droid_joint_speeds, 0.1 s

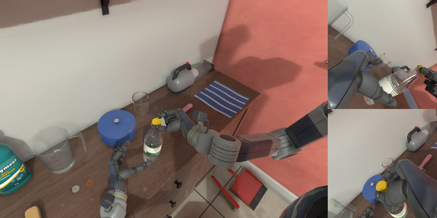R joints 5 17 -69 103 -49 -81 140, 482 44 220, 74 52 -43, 58 -82 0, 11, tips 15 29 124, 15 66 125, 6 45 63, -10 43 56, -22 42 51. L joints 89 11 -80 73 109 -63 -17, 479 128 130, 7 -100 0, -100 -7 0, 93, tips 15 8 124, 21 -99 126, 4 -102 125, -12 -103 122, -28 -101 104. Torso joints 648. Camera 192 341 696, 47 -53 -70, -70 -71 7

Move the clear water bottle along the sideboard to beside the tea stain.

[0.02, -0.05, -0.02, -0.08, -0.07, 0.06, 0.07, 1.00, 0.000, 0.000, 0.000, 0.000, 0.000, 0.000, 0.000, 0.000, 0.000, 0.000, 0.000, 0.000, 0.000, 0.000, 0.000, 0.00, 0.00, 0.00, 0.00, 0.00, 0.00, 0.00, 0.03, 0.000, 0.000, 0.000, 0.000, 0.000, 0.000, 0.000, 0.000, 0.000, 0.000, 0.000, 0.000, 0.000, 0.000, 0.000, 0.000]
